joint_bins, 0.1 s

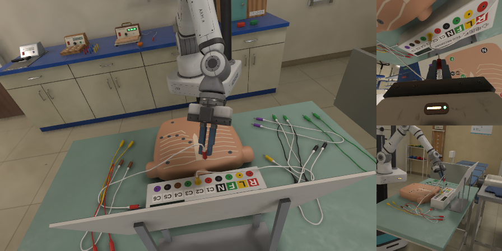R joints -34 33 104 -67 20 90, 640 310 973, 64 5 -77, -8 100 0, 11. Torso joints 499. Base. Camera 993 485 1374, -67 -41 -62, -42 90 -14

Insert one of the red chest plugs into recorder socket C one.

128 135 129 105 127 152 1 128 128 128 128
